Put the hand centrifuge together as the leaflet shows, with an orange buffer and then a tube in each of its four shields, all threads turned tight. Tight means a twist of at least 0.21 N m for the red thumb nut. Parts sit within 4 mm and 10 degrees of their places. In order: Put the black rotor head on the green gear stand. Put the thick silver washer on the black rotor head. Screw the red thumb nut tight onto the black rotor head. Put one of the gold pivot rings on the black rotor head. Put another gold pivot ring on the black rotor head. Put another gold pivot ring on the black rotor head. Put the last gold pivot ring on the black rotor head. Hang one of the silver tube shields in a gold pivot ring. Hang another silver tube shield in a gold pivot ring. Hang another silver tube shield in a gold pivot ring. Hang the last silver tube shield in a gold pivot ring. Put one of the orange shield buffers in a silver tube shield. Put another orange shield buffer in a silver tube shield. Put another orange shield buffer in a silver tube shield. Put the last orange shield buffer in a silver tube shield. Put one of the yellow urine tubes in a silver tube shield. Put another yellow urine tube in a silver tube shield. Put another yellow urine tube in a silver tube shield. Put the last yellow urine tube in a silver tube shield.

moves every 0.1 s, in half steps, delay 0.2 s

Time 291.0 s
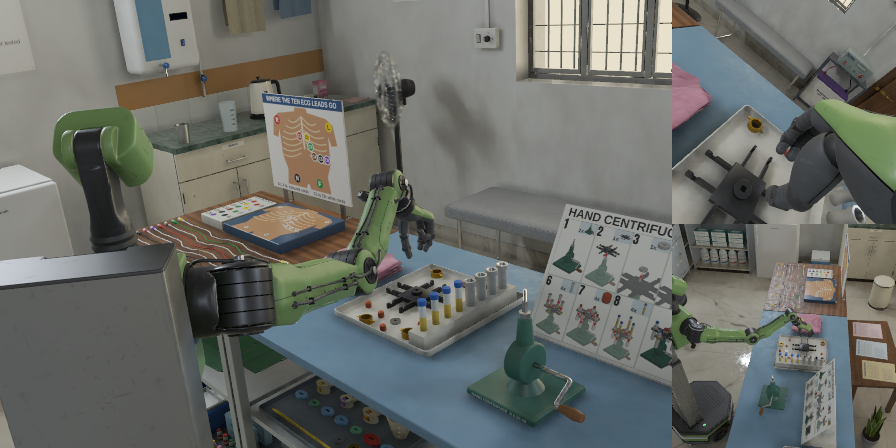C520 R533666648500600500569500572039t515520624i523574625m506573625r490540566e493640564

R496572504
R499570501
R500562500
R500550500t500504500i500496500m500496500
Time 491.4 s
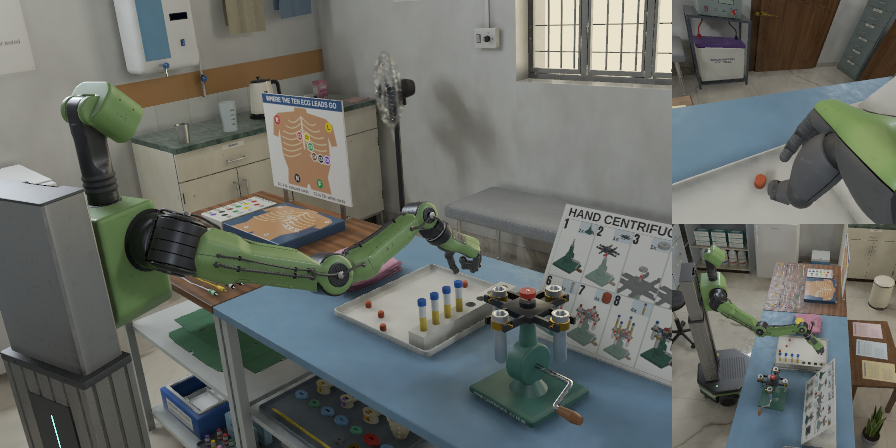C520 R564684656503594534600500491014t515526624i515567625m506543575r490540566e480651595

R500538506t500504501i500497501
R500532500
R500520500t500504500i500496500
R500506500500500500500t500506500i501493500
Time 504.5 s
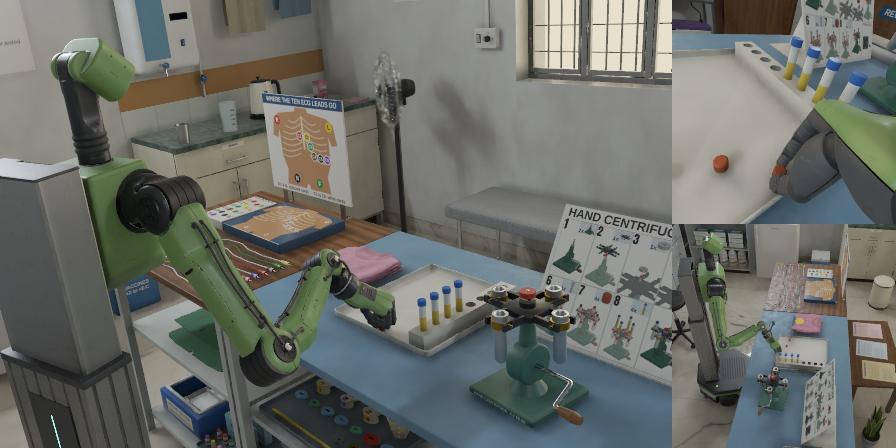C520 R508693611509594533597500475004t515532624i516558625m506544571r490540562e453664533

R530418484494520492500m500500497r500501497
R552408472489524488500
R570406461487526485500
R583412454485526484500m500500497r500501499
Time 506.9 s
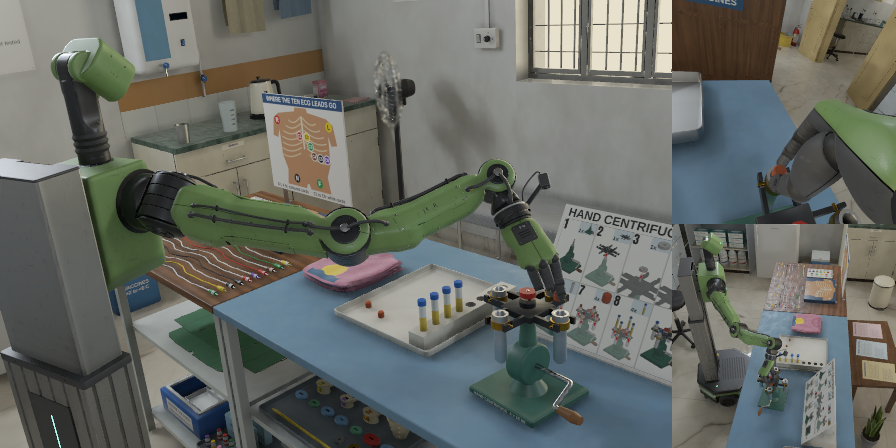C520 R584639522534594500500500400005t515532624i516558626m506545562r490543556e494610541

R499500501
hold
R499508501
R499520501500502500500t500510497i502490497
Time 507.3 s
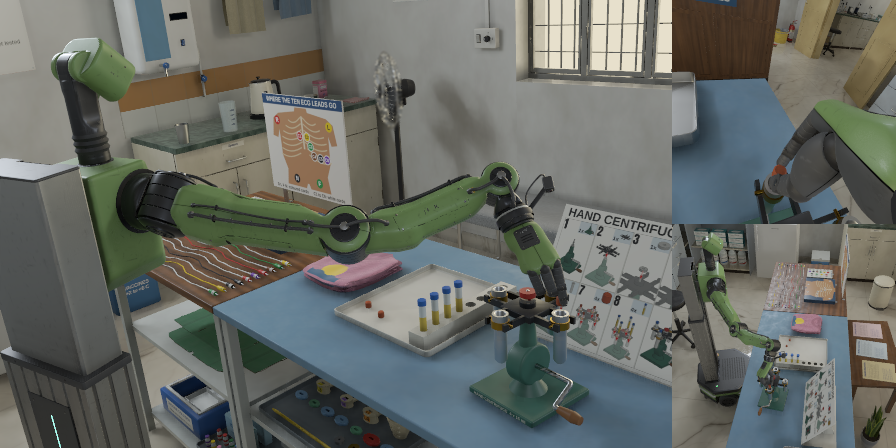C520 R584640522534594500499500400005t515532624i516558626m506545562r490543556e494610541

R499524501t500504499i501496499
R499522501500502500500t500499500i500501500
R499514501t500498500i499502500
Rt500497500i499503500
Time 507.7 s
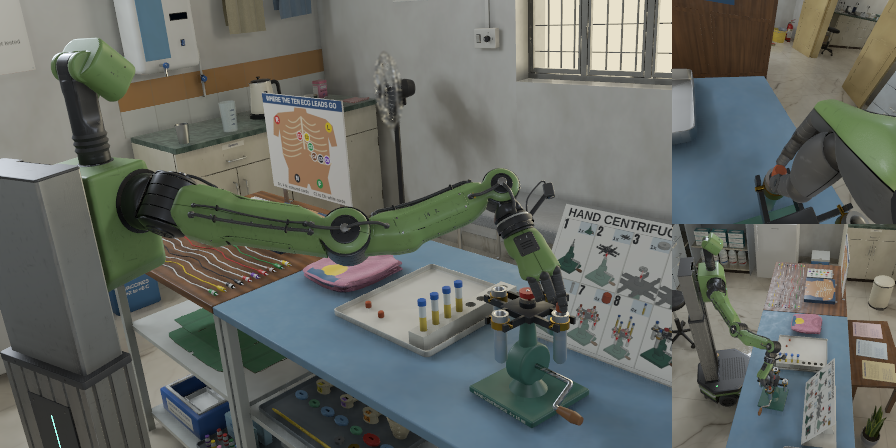C520 R584644522534594500498500400006t515531624i516559626m506545562r490543556e494611542

Rt500496500i499503500
Rt500496500i499506499m500499504r500499504
Rt500499500r500498506
Rm500499508r500497507
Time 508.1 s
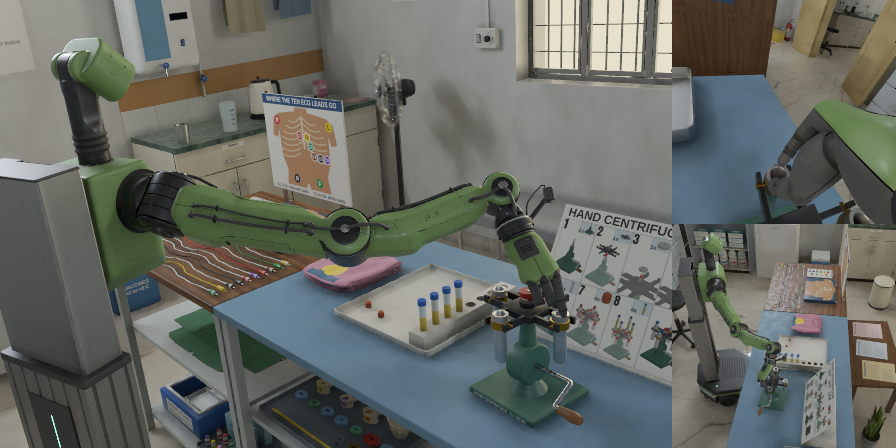C520 R584645522534594499498500400011t515528624i515562626m506545562r490543556e494611542

Ri500501500m500500505r500499505
Rm500501504r500500504
Rm500500502
Rm500500502
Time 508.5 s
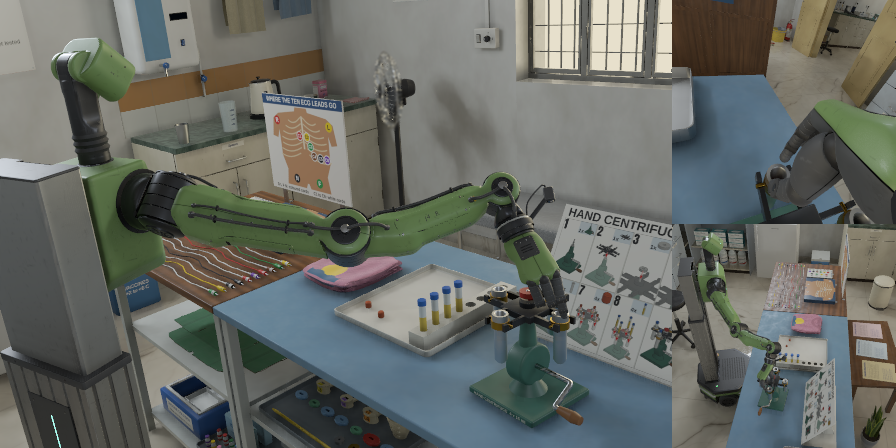C520 R584645522534594499498500400013t515527624i515567625m507544571r490540565e494611542

Rm500500502
Rm500500502
hold
Rm499500502
R499490501t500499500i500501500
R499470504499496501500
R497454521496486504500
R493454558492468512500
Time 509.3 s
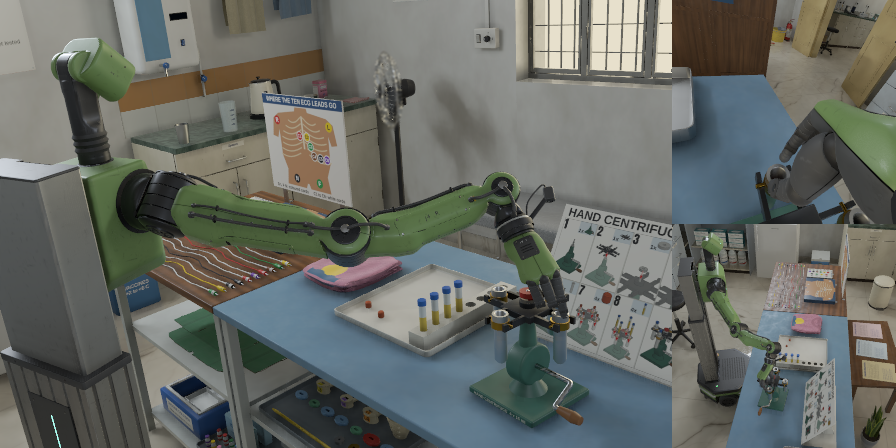C520 R584644522534594499498500400013t515527624i515567625m506544574r490541566e494611542

R485468594487454520500
R473492619483444528500
R464514626480442531500
R455530627482442529500
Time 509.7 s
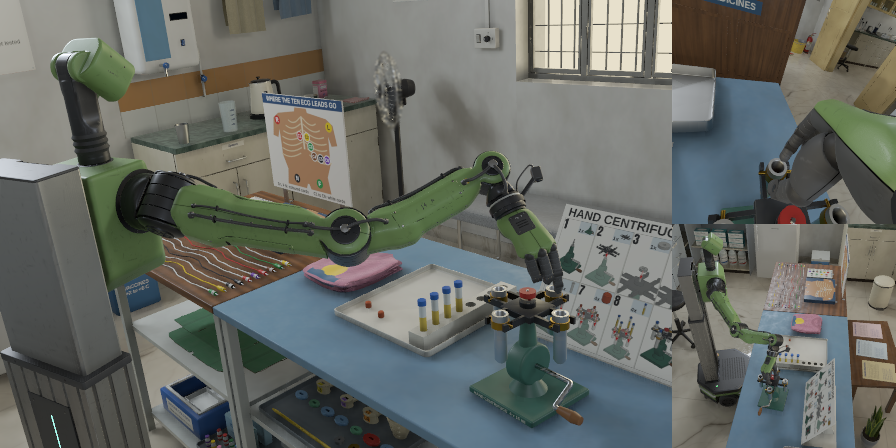C520 R582636533527596500518495402014t515527624i515567625m506544575r490541566e494612543

R451536623483444528500
R446540622484444526500
R442542620484442523500
R439546618485442519500
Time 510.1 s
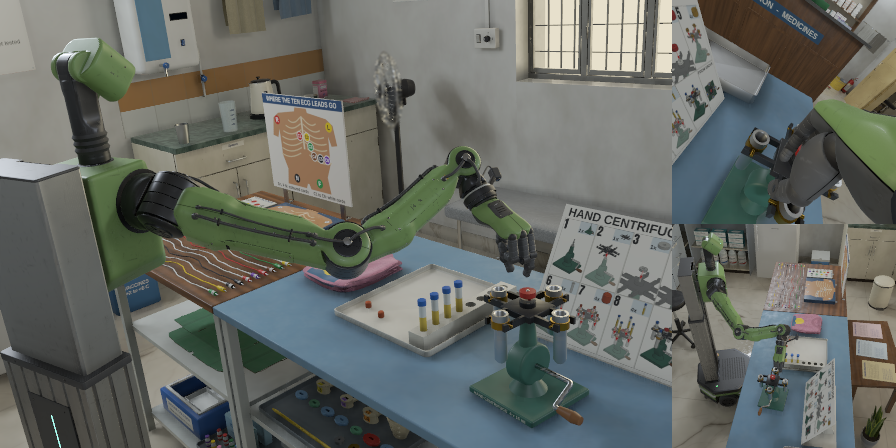C520 R571641561506600492561490421014t515527624i515567625m506544575r490541566e492624551

R436546615488440516500
R432546614489440515500
R429546611492440512500
R426546611493440510500
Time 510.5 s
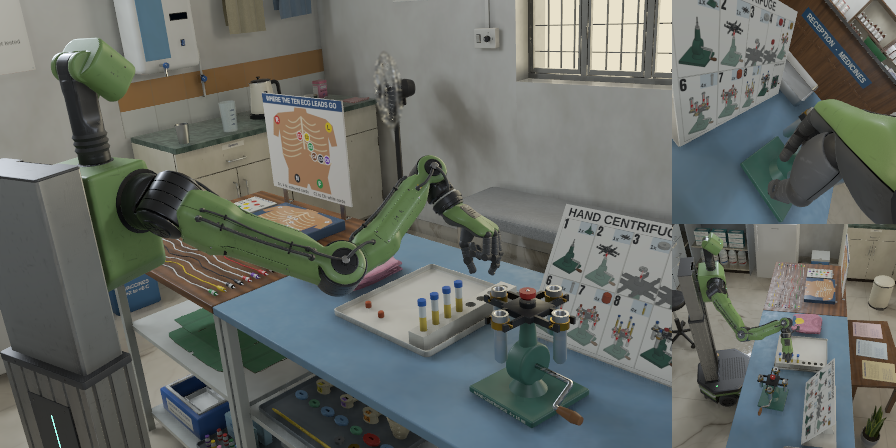C520 R557651584499598482589493454014t515527624i515567625m506544575r490541566e487636557

R423546609496440507500
R419546604496440507500
R414548600499440507500
R411550598500440506500
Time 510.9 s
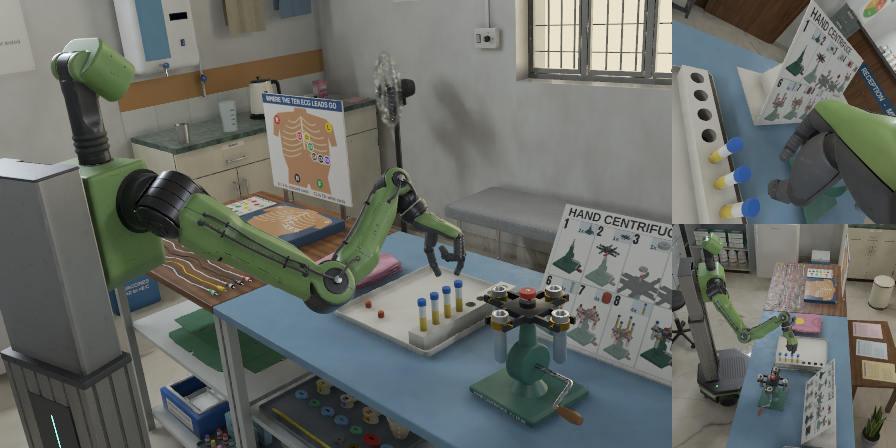C520 R544659603501598478599497490014t515527624i515567625m506544575r490541566e481645561

R407552594502442504500
R405552590503444506500
R404552585504446504500
R403550583506448503500
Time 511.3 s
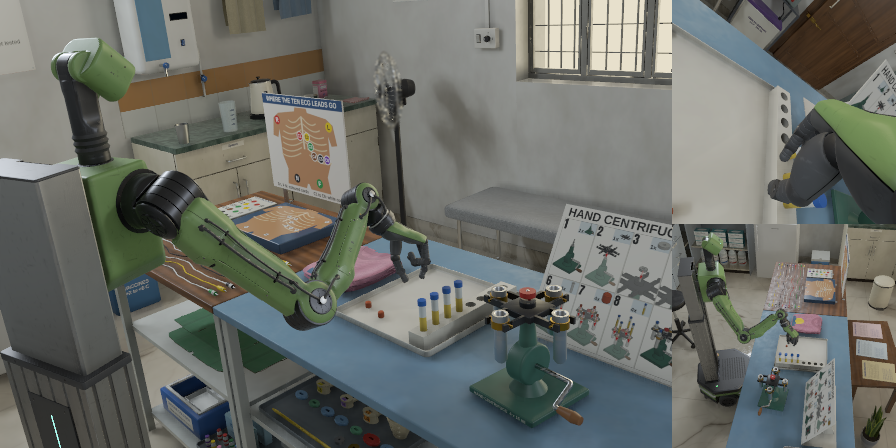C520 R524670624507597479593501537014t515527624i515567625m506544575r490541566e466659568

R410544572506456503500
R428532556506468503500
R452520538504480501500
R477510520504490501500
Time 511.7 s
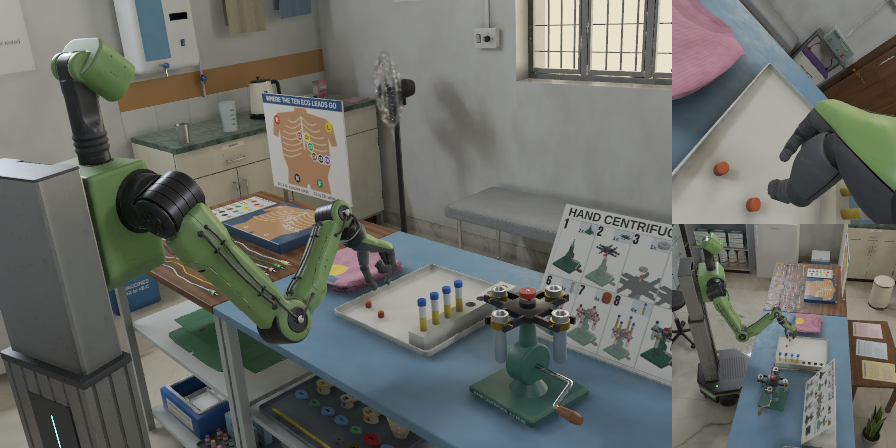C520 R506680639512598485575501566014t515527624i515567625m506544575r490541566e452668573

hold
hold
R500500500500500500500
R499506501
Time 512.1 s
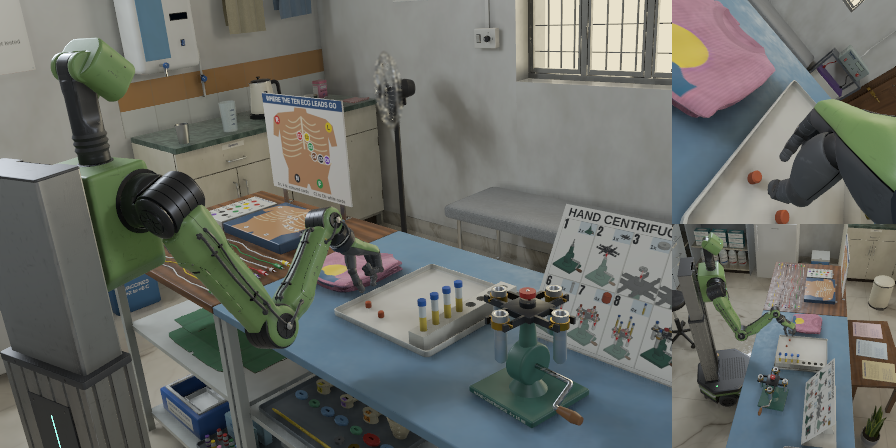C520 R501681643512598488571500571014t515527624i515567625m506544575r490541566e449669574

R497524503500496500500
R496540504
R497542503500496500500
R499538501500496500500t500505500i500496500
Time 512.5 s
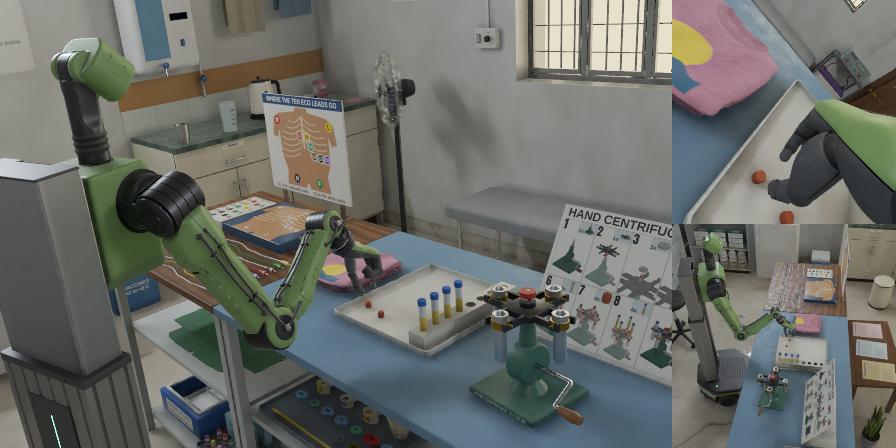C520 R501686643512598488569500572014t515527624i515567625m506544575r490541566e448670573

R499532499
R499524499t500505500i500496500
R500514500t500504500i500495500
Rt500504500
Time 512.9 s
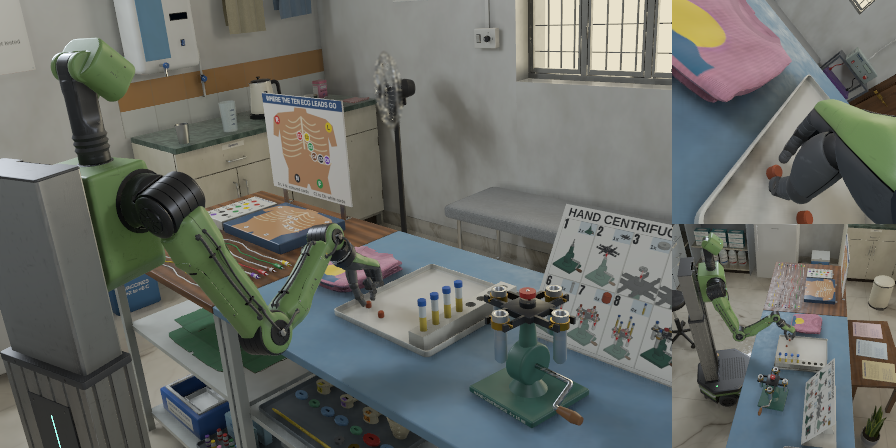C520 R501692643513598488568500573008t515531624i515564625m506544575r490541566e446671571

Rt500504500i500495500
Rt500502499i500498499
Rt501506498i501494498m500500498r500500499
Rt501510496i502490496m500500497r500500497
Rt501511497i502489497
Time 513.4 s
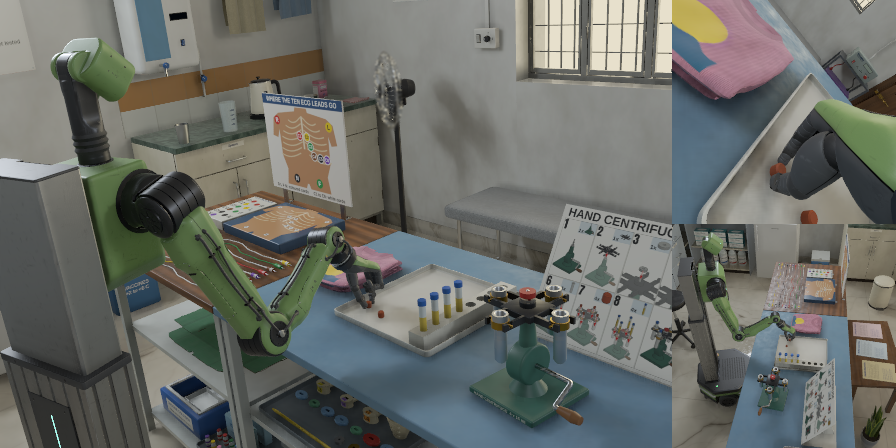C520 R501693643513599488568500573005t515533625i515561626m506544575r490541566e446671571

R500498500t501511497m500500497r500500497
R500480500m500500497r500500497
R500456500500502500500m500500497
R518434492499510499500m500500497r500500497
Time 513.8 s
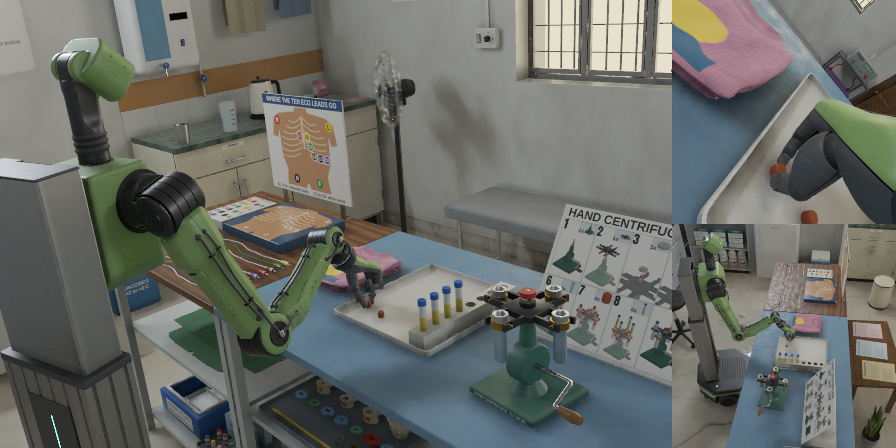C520 R501693643513599488568500573003t515534624i516560625m506544571r490541562e446671571

R543424482494516497500
R571420470491524498500m500500497r500501497
R589422459491530498500
R598422451491534498500m500500497r500501498
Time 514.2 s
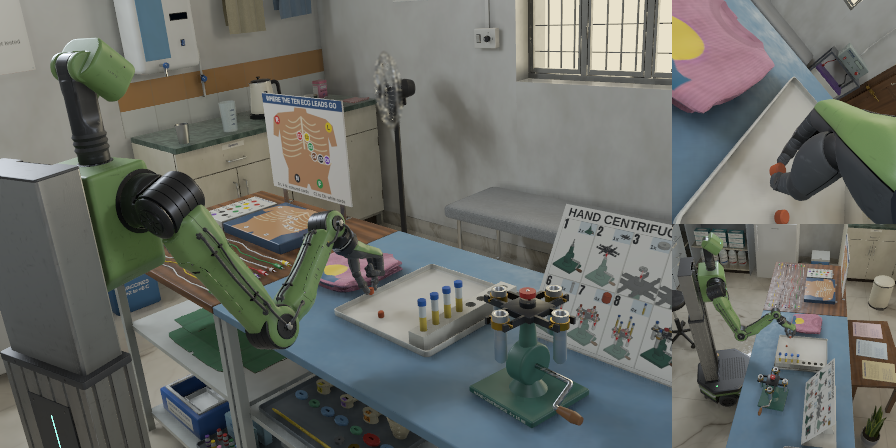C520 R505681641513598486572500569003t515534624i516560626m506544568r490541559e452668573

R601422446493536496500
R601422443496538496500m500500497r500501499
R599422441499540499500
R596422439501540499500
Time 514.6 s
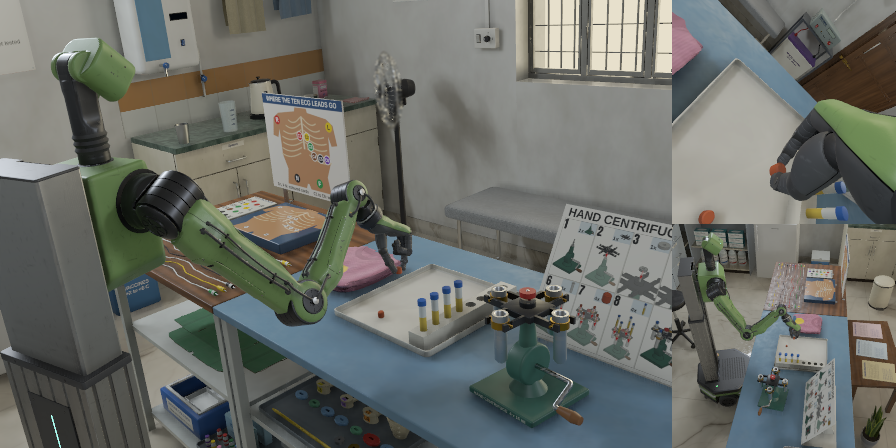C520 R526664631510597477588502548003t515534624i516560626m506545564r490542556e471653576

R595420435504540498500
R590420433507538498500
R585422434510536498500
R567438444508528497500
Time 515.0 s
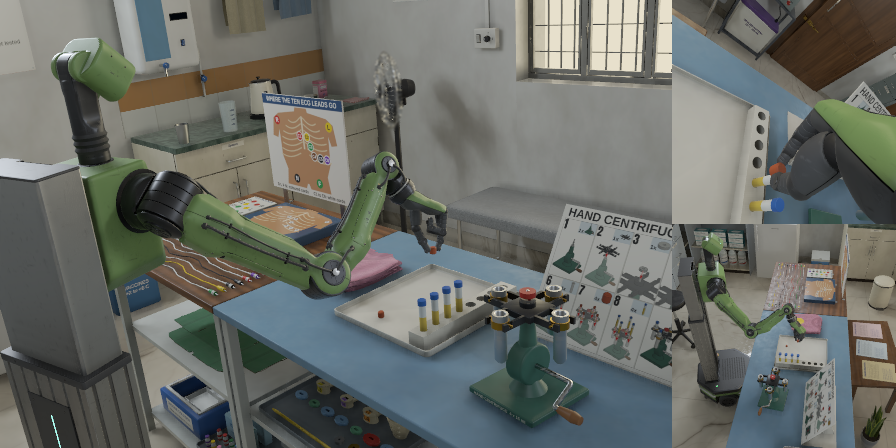C520 R546647619503597477598502521003t515534624i516560626m506545563r490543556e484638576

R548454459508520497500
R524476479506512497500
R508490491
hold
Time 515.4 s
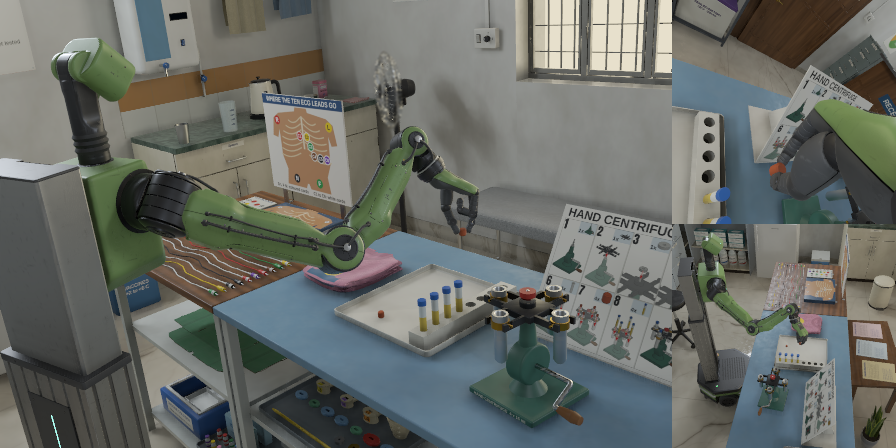C520 R558636609500598483600500502003t515534624i516560626m506545563r490543556e489628575

hold
hold
hold
B500500497
B500500488
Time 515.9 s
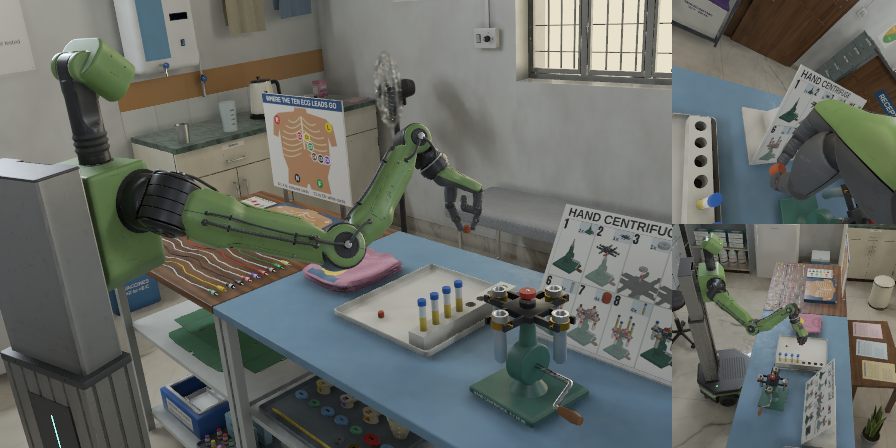C520 R559635608501599483600499501003t515534624i516560626m506545563r490543556e489628574

B500500472
R500500497 B500500455
R501500496 B500500441
R501498496 B500500431
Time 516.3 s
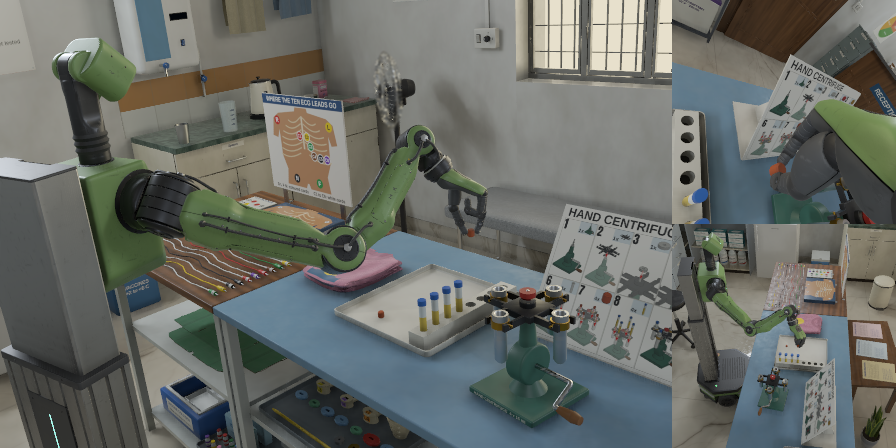C520 R561635595500598482600499494003t515534624i516560626m506545563r490543556e489629566

B500500427
R500498500 B500500427
R500500500500500500500 B500500432
B500500440
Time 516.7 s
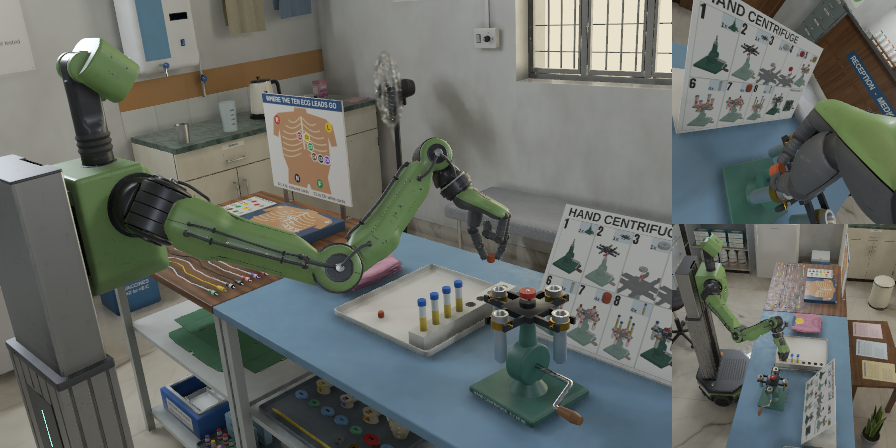C520 R563635561497598483597499477003t515534624i516560626m506545563r490543556e487628547

R499500501 B500500453
B500500468
R499500504 B500500485
R499500507
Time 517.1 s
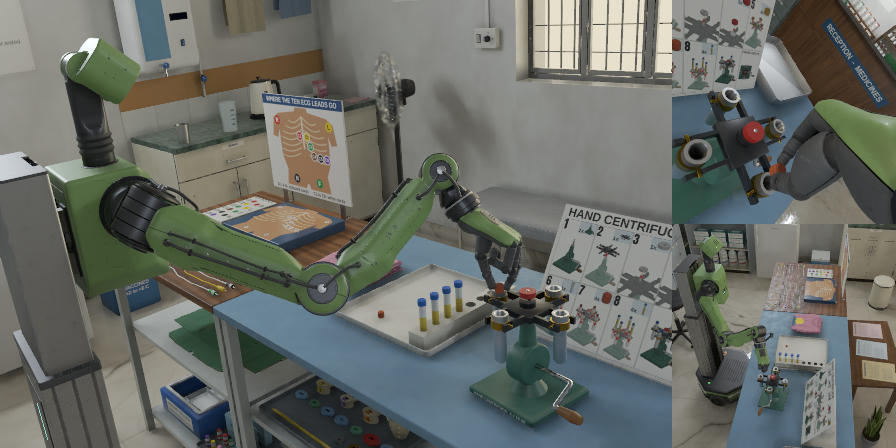C520 R559635528494599484592499461003t515534624i516560626m506545563r490543556e481628525

hold
hold
hold
hold
